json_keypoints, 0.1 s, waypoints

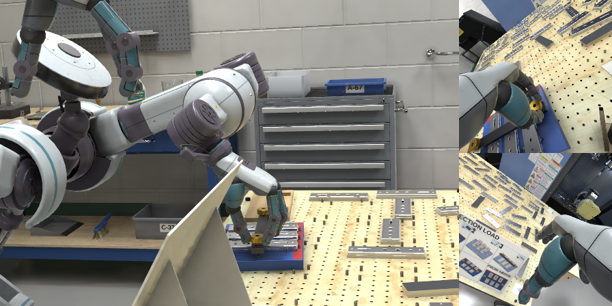R 560 -810 443, 0 0 -100, 100 0 0, 119, tips 21 -14 152, 30 130 154, 6 130 155. L 659 -240 72, 0 2 -100, -100 -10 0, 20, tips 21 -38 153, 34 -77 154, 9 -78 154. Camera 944 -1650 521, -22 96 -19, 97 22 -6
{"right": {"points": [560.4, -810.5, 563.2, 491.0, -810.3, 443.2, 630.0, -810.3, 443.3], "thumb": [21.3, -13.6, 151.9], "index": [29.9, 129.6, 153.6], "middle": [5.8, 130.3, 154.5]}, "left": {"points": [659.6, -241.8, 192.1, 639.3, -241.5, 72.2, 678.9, -237.6, 72.1], "thumb": [21.2, -37.7, 152.9], "index": [33.8, -77.4, 154.5], "middle": [8.5, -78.2, 154.2]}}

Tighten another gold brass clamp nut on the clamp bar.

{"right": {"points": [560.3, -810.1, 563.7, 490.9, -810.1, 443.7, 629.9, -810.1, 443.7], "thumb": [21.2, -13.5, 151.9], "index": [30.0, 129.5, 153.6], "middle": [5.7, 130.2, 154.5]}, "left": {"points": [659.3, -238.8, 192.1, 648.5, -231.7, 72.2, 670.0, -245.2, 72.1], "thumb": [23.5, -58.8, 146.6], "index": [31.9, -66.3, 151.4], "middle": [8.2, -68.7, 150.6]}}
